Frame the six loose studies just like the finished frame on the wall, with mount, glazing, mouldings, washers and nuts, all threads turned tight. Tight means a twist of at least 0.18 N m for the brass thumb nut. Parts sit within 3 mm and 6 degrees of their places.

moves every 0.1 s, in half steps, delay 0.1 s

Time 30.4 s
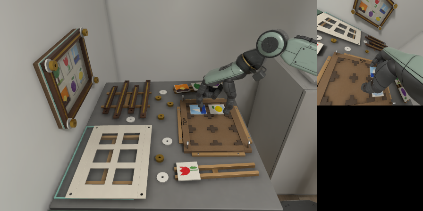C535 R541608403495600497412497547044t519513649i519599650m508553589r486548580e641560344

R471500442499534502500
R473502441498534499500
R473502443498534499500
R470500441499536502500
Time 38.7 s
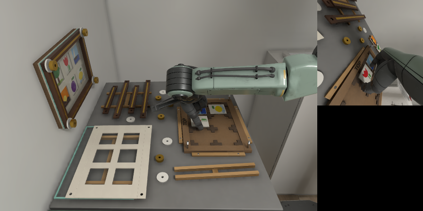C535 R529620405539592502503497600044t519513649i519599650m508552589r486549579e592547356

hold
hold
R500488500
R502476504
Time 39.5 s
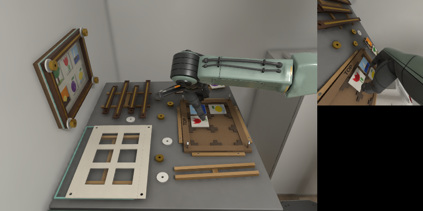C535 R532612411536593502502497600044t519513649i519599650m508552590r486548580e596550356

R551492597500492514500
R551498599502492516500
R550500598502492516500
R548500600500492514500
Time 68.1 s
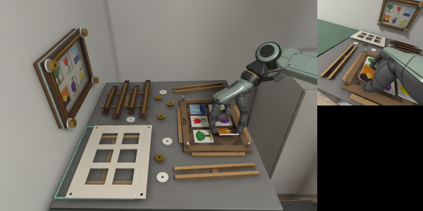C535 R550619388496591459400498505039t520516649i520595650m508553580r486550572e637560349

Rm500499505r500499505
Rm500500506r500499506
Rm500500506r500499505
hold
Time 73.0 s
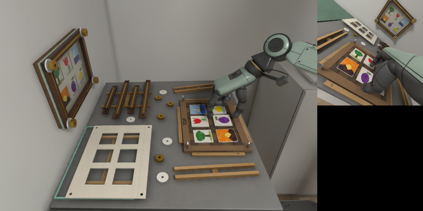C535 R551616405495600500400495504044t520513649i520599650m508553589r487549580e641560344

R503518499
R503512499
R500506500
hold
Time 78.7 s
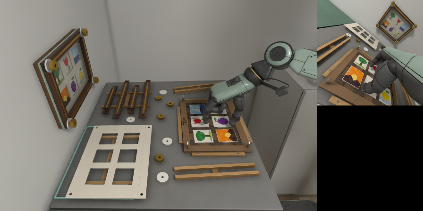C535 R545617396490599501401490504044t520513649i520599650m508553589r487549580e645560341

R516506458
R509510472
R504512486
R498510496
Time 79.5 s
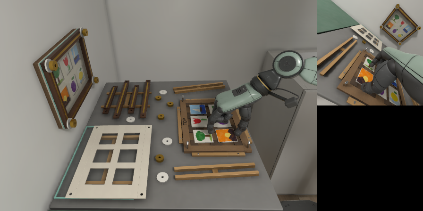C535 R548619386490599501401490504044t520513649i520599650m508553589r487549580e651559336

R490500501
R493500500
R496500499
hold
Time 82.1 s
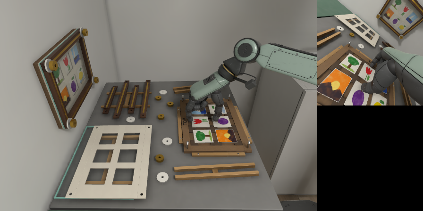C535 R533620405502600500400502504044t520513649i520599650m508553589r487549580e629559354

hold
hold
R500496500
R501492498
R508488491
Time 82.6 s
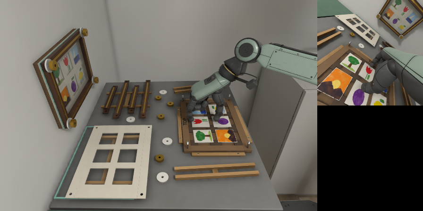C535 R534620405502600500400502504044t520513649i520599650m508553589r487549580e629559354

R515488481
R525492471
R531498461
R532504459
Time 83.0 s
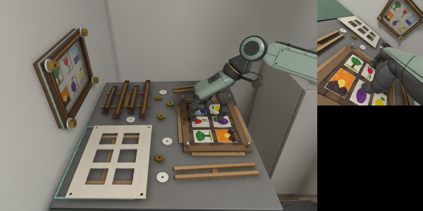C535 R537617401502600500400502504044t520513649i520599650m508553589r487549580e633560350

R528506466
R519510479500500500500
R508512491
R503510499
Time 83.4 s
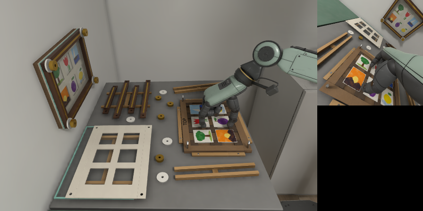C535 R543619394502600500400502504044t520513649i520599650m508553589r487549580e641560345

R501506506
R501502510
R499500512
R501500510
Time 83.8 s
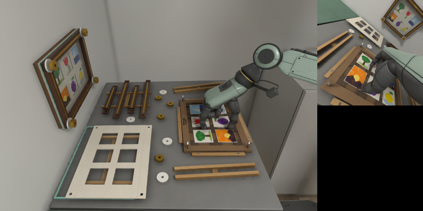C535 R544620394502600500400502504044t520513649i520599650m508553589r487549580e640560345

R501500510
R500500507
R499500504
hold
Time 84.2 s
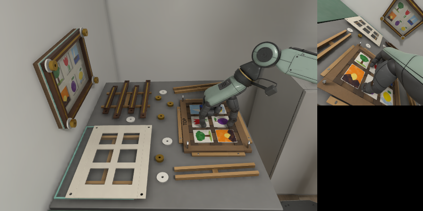C535 R544620397502600500400502504044t520513649i520599650m508553589r487549580e639560345

hold
hold
R497490498
R489478491
R469470474501500503500
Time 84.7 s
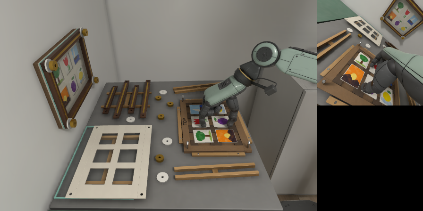C535 R543619397502600500400502504044t520513649i520599650m508553589r487549580e639560346

R449464458
R435462446501500503500
R431464441499500504500
R443474452
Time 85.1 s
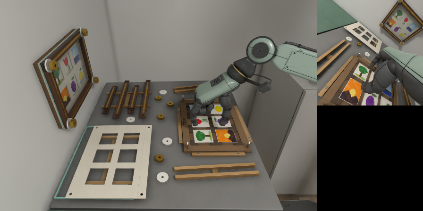C535 R535613390501600501400500504044t520513649i520599650m508553589r487549580e637560347

R462482470
R484490484499500502500
R496498495
hold
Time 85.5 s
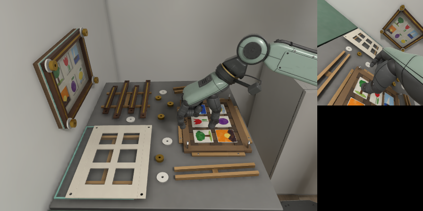C535 R524608381499600501400499504044t520513649i520599650m508553589r487549580e633560348

hold
hold
Rt500497501i500504501
Rt500490501i500513501
Rt500481500i500519500
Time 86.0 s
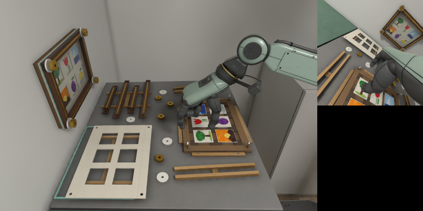C535 R524608381499600500400499504044t520513649i520599650m508553589r487549580e633560348

Rt500479499i500517499
Rt500485498i500512498
hold
Ri500503499
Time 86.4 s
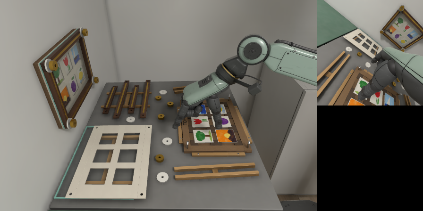C535 R524608381499600500400498504080t519489648i520622649m508553589r487549580e633560348

hold
Rt500502500i500494501
R494498498t500505501i500490501
R488496497t500508501i500489501
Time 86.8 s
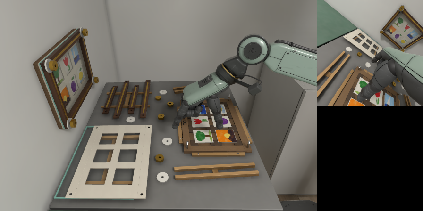C535 R524608381499600500400499504079t519489648i520620649m508553589r487549580e633560348

R479492495t500509501i500491500
R470490494t500510500i500491500
R462490492t500510500i500490500
R455492489t500510500i500490495
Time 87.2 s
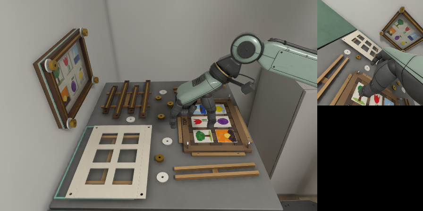C535 R518606380499600500400499504060t520501649i520607650m508553589r487549580e629559350

R450494488t500509499i500489489
R446494488t500510493i502491485
R446496488501500503500t501511485i502491486
R446498488t502510482i502492492
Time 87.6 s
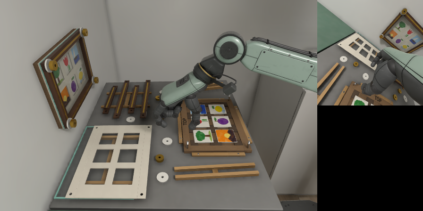C535 R508605378499600500400499504042t520512647i520593638m508553589r487549580e620558352

R447500489t502508487i502491497
R446500488t501508494
R446498488t500509499i500496500
R446498488t500500501i500498499
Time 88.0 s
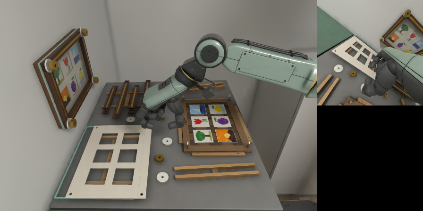C535 R495605375498600501400498504022t522526629i523582630m508553589r487549580e610555354

R446500488t500505498i501492497m500500497r500500497
R446500488t500500499i500499500m500500501r500499500
R448500487t500504499m500500501r500500501
R448500487t500504499i500498500m500499500r500500501
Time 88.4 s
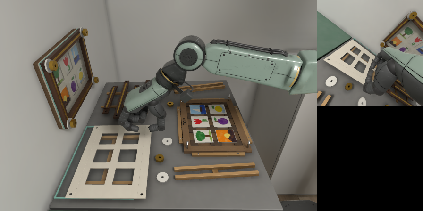C535 R484605372498600500400498504015t522530628i524577629m508552588r487548578e599551355

R450504488501500503500t500500501i500502501m500500501r500500501
R450508488t500500501i500501500m500500501
R456518490i500503501
R460526492
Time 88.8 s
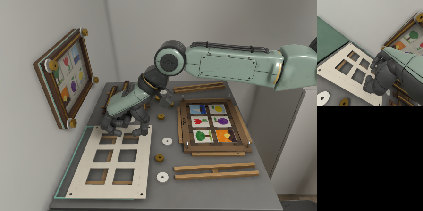C535 R472606370498600501400498504015t522532629i523579630m508552590r487548580e588546356

R466534494
R470536494
R477534494
R482528495
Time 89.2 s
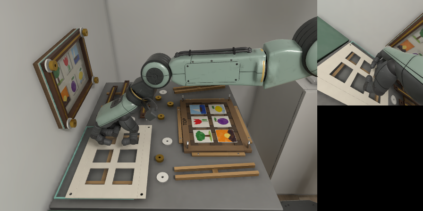C535 R464614368498600501400498504015t522532629i523581631m508552590r487548580e579539356

R488520497
R492512497
R498506499499500502500
hold
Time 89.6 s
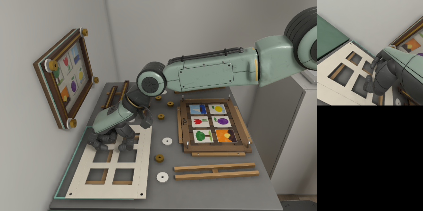C535 R461618367497600501400497504015t522532629i523581631m508552590r487548580e574535357

hold
hold
R498508499
R498518499
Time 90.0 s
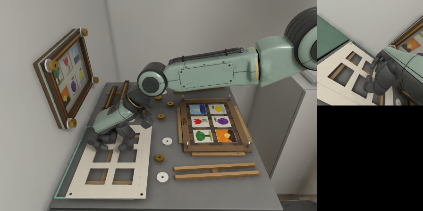C535 R461618367497600500400497504015t522532629i523581631m508552590r487548580e574536357

R497526498
R499530497
R499524497
R500514500
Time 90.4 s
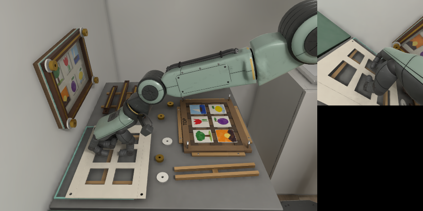C535 R461624367497600500400497504015t522532629i523581631m508552590r487548580e571532357

hold
hold
R500502500
hold
hold
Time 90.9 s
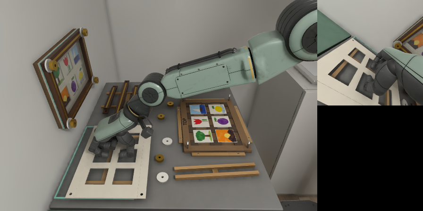C535 R461625367497600500400497504015t522532629i523580631m508552590r487548580e569531358

Rt500502500i500498500
Rt500505500i500495500
Ri500495500
Ri500495500
Ri501495500
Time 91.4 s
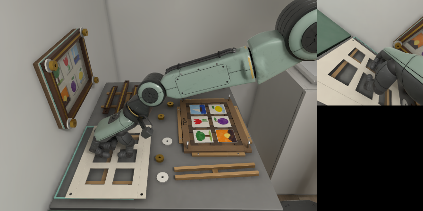C535 R461625367497600500400497504010t522535629i523577631m508552590r487548580e569531358

Rt500501500i501495500
Rt500502500i501495500
Rt500503500i500498500
Rt500502499i500498499m500500499r500500499
Rt501505497i501495497m500500496r500500497
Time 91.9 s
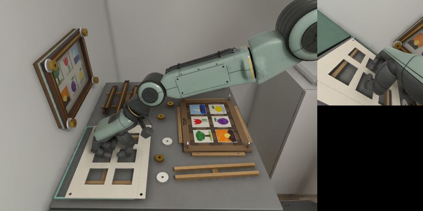C535 R461625367497600500400497504005t522538629i524571631m508552590r487548580e569531358

Rt501508496i501492495r500500496
Rm500500496r500500496
Rt501509496i502491496m500500496r500500496
Rm500500496r500500497
Rm500500496r500501497
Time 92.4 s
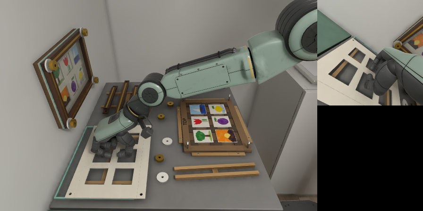C535 R461625367497600500400497504005t522537628i524571630m508552584r487548575e569531358

Rm500500496r500501497
R501498498
R500492500m500500497r500501497
R500480500
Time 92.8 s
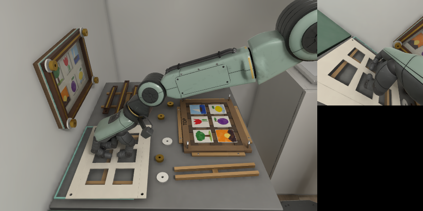C535 R461625367497600500400497504005t523537629i525571631m508552579r487549571e569531357

R499468502m500501497r500501498
R507460504
R515452510m500501499r500502499
R534460518
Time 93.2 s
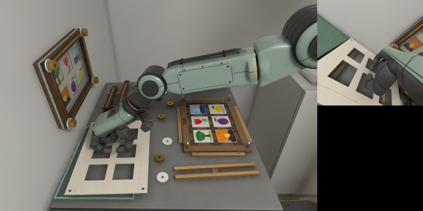C535 R461619367496600500400496504006t522537629i525571631m508553576r487550568e574535357

R550468526
R564478534
R571488541
R575498543
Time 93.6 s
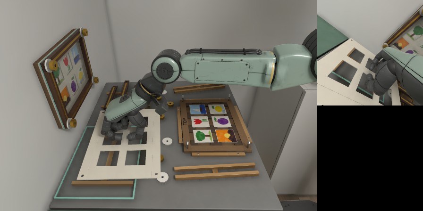C535 R472611373496600500400496504006t522537629i525571631m508554576r487552568e588545357

R575502543
R576502544
R577500542
R577502542
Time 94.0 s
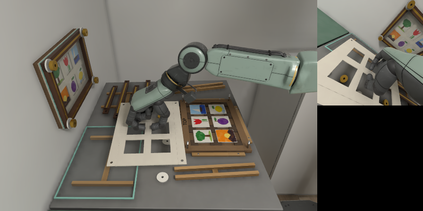C535 R488611382496600500400496504006t522537629i525571631m508554576r487552568e603552358

R576502544
R576502544
R575502543
R575502543
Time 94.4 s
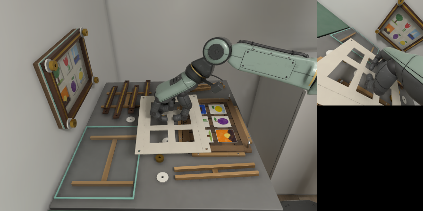C535 R506611391496600500400496504006t522537629i525571631m508554576r487552568e616556357

R577502542
R576506541
R570512540
R555514532
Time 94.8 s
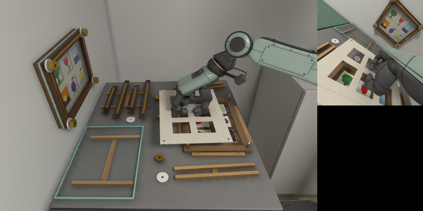C535 R521611399496600500400496504006t522537629i525571631m508554576r487552568e626559355

R538512523
R518508512
hold
R500500500
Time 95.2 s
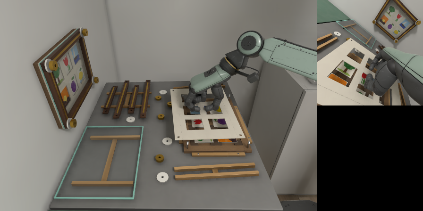C535 R532614406496600500400496504006t522537629i525571631m508554576r487552568e630559354

R500498500501500498500
hold
hold
R507502500500502500500
